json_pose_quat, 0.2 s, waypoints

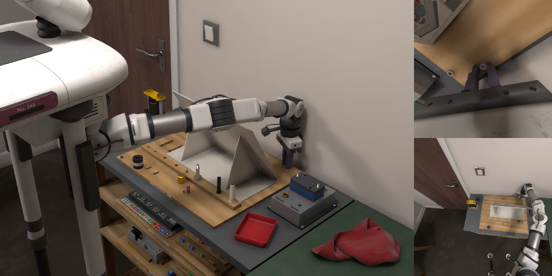R 910 -180 23, 0 0 -100, 49 87 0, 18. Base. Camera -409 -1055 1018, 63 60 -50, 69 -72 0
{"arm": {"position": [0.910, -0.180, 0.023], "rotation": [0.002, 0.256, 0.967, -0.001], "gripper": 0.018}, "base": [0.000, 0.000, 0.000]}

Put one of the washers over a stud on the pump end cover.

{"arm": {"position": [0.910, -0.179, 0.023], "gripper": 0.017}}
